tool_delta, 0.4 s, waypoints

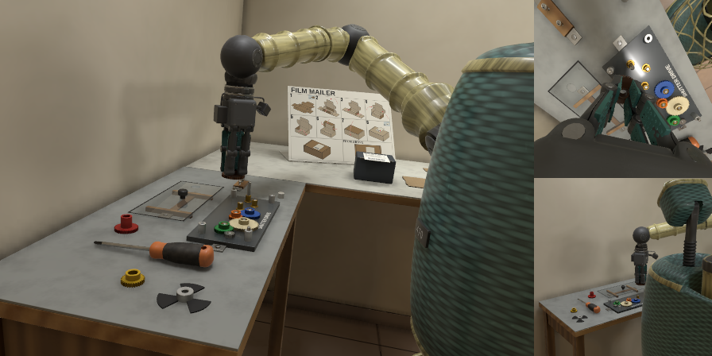R -56 197 854, 0 100 2, 39 2 -92, 16. Base. Camera 293, 2 25 97, 100 -9 0

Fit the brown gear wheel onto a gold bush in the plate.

R501553530499500500484
